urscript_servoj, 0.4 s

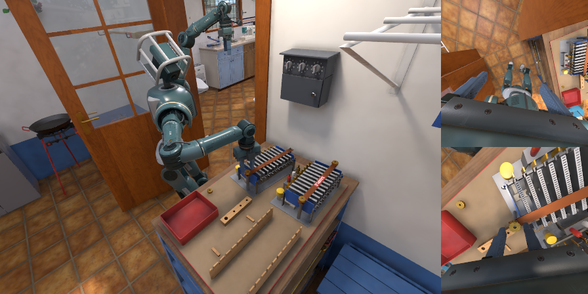R joints 28 92 -22 108 -86 95 95, 358 -466 1057, 0 1 -100, 97 23 1, 36. L joints 160 9 -135 55 -23 115 -148, 396 131 1448, 0 0 -100, 0 -100 0, 110. Torso joints 452. Base. Camera 191 -1169 1683, 7 82 -57, 99 -14 -9
servoj([0.4801, 1.5998, -0.3773, 1.8878, -1.5062, 1.6530, 1.6514]) # right
rq_move(171) # right
servoj([2.7949, 0.1620, -2.3522, 0.9596, -0.3938, 2.0082, -2.5796]) # left
rq_move(0) # left
set_torso([0.452])
set_base([0.000, 0.000, 0.0000])

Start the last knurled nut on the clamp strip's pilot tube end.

servoj([0.5123, 1.7412, -0.4364, 1.9524, -1.3926, 1.5873, 1.1754]) # right
rq_move(162) # right
set_base([0.000, 0.000, -0.0001])
